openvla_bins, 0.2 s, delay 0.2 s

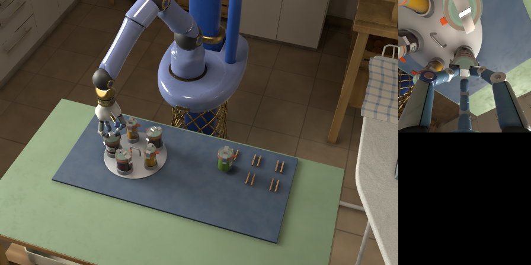R -327 -3 1974, -2 70 72, -100 -4 0, 21, tips 0 -21 147, 15 11 147, -14 8 144. Base. Camera 1537, 3 -70 -72

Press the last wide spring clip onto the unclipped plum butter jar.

128 129 129 128 128 128 34 128 125 129 132 132 130 128 128 128 128 128 128
